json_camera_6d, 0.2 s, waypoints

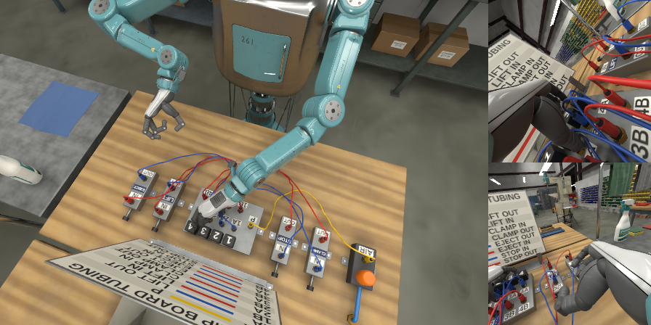R -229 -80 713, 34 88 34, -89 41 -17, 28, tips 16 17 107, 16 77 108, 6 43 74. L -114 181 726, -22 67 71, 80 -29 52, 52, tips 14 0 124, 15 -90 125, 6 -43 74. Base. Camera 806, 0 -42 -91
{"right": {"position": [-0.229, -0.080, 0.713], "rotation": [0.289, 0.249, -0.924, -0.895, 0.414, -0.168], "gripper": 0.028, "thumb": [0.016, 0.017, 0.107], "index": [0.016, 0.077, 0.108], "middle": [0.006, 0.043, 0.074]}, "left": {"position": [-0.114, 0.181, 0.726], "rotation": [-0.555, -0.684, 0.473, 0.802, -0.290, 0.521], "gripper": 0.052, "thumb": [0.014, 0.000, 0.124], "index": [0.015, -0.090, 0.125], "middle": [0.006, -0.043, 0.074]}, "base": [0.000, 0.000, 0.000]}

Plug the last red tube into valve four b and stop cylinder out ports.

{"right": {"position": [-0.229, -0.080, 0.713], "rotation": [0.289, 0.249, -0.924, -0.894, 0.414, -0.168], "gripper": 0.028, "thumb": [0.016, 0.016, 0.106], "index": [0.016, 0.078, 0.108], "middle": [0.006, 0.043, 0.074]}, "left": {"position": [-0.125, 0.177, 0.727], "rotation": [-0.556, -0.684, 0.472, 0.801, -0.291, 0.523], "gripper": 0.047, "thumb": [0.016, -0.006, 0.125], "index": [0.015, -0.091, 0.126], "middle": [0.006, -0.043, 0.075]}, "base": [0.000, 0.000, 0.000]}
